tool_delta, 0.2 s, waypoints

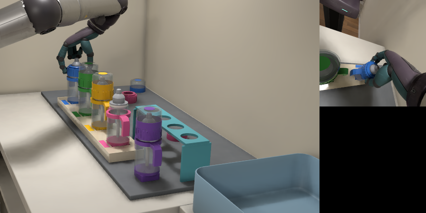R -239 375 1593, 0 100 -1, -100 0 6, 55, tips 15 10 125, 24 80 126, 6 80 126, -10 40 66, -21 39 59. Base. Camera 1315, 1 29 96, 100 -4 0

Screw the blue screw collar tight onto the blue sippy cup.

R500500500500500554482t501519498i499491499m500489498r500500497l500500498 B500500500
